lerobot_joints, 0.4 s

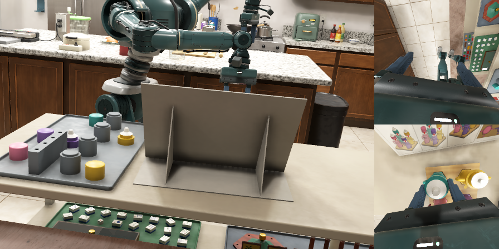R joints 80 42 -78 77 -114 94 94, 576 -325 160, 13 -24 -96, -88 -48 0, 53. L joints -23 127 34 117 123 -80 42, 372 282 310, 0 0 -100, 0 -100 0, 110. Torso joints 450. Base. Camera 1040 -1583 494, -43 85 -29, 88 47 8
{"right_j1.pos": 80.1, "right_j2.pos": 42.4, "right_j3.pos": -78.4, "right_j4.pos": 76.9, "right_j5.pos": -114.0, "right_j6.pos": 94.5, "right_j7.pos": 94.1, "right_grip.pos": 48, "left_j1.pos": -22.5, "left_j2.pos": 127.0, "left_j3.pos": 33.7, "left_j4.pos": 117.2, "left_j5.pos": 123.0, "left_j6.pos": -80.0, "left_j7.pos": 42.3, "left_grip.pos": 100, "t1.pos": 450.1, "forward.pos": 0.0, "left.pos": 0.0, "turn_left.pos": 0.0}

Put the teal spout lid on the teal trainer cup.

{"right_j1.pos": 79.3, "right_j2.pos": 42.5, "right_j3.pos": -78.7, "right_j4.pos": 76.8, "right_j5.pos": -114.3, "right_j6.pos": 93.6, "right_j7.pos": 94.2, "right_grip.pos": 40, "left_j1.pos": -22.5, "left_j2.pos": 127.0, "left_j3.pos": 33.7, "left_j4.pos": 117.2, "left_j5.pos": 123.0, "left_j6.pos": -80.0, "left_j7.pos": 42.3, "left_grip.pos": 100, "t1.pos": 450.2, "forward.pos": 0.1, "left.pos": -0.1, "turn_left.pos": 0.0}
